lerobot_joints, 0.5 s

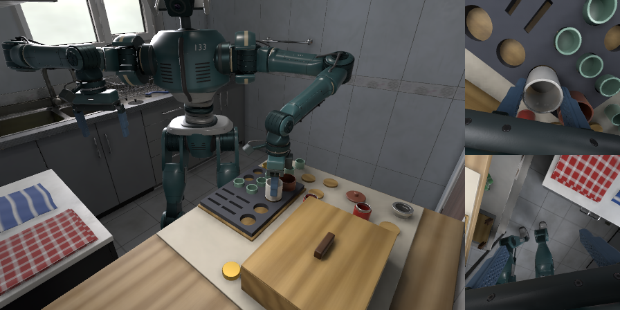R joints 104 55 -95 124 -80 91 -111, 367 -200 245, 0 0 -100, -1 -100 0, 110. L joints 87 65 -109 112 -100 70 -51, 395 301 72, 0 -1 -100, -99 16 0, 51. Torso joints 424. Base. Camera 1031 210 534, -87 -5 -48, -4 100 -3
{"right_j1.pos": 104.0, "right_j2.pos": 55.0, "right_j3.pos": -95.0, "right_j4.pos": 123.7, "right_j5.pos": -79.9, "right_j6.pos": 91.0, "right_j7.pos": -111.1, "right_grip.pos": 100, "left_j1.pos": 86.6, "left_j2.pos": 65.2, "left_j3.pos": -108.8, "left_j4.pos": 112.4, "left_j5.pos": -99.7, "left_j6.pos": 70.2, "left_j7.pos": -50.5, "left_grip.pos": 46, "t1.pos": 424.5, "forward.pos": 0.0, "left.pos": 0.0, "turn_left.pos": 0.0}

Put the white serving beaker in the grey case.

{"right_j1.pos": 104.0, "right_j2.pos": 55.0, "right_j3.pos": -95.0, "right_j4.pos": 123.7, "right_j5.pos": -79.9, "right_j6.pos": 91.0, "right_j7.pos": -111.1, "right_grip.pos": 100, "left_j1.pos": 85.2, "left_j2.pos": 64.7, "left_j3.pos": -109.2, "left_j4.pos": 111.5, "left_j5.pos": -100.7, "left_j6.pos": 68.8, "left_j7.pos": -50.4, "left_grip.pos": 39, "t1.pos": 424.5, "forward.pos": -0.1, "left.pos": -0.2, "turn_left.pos": 0.0}
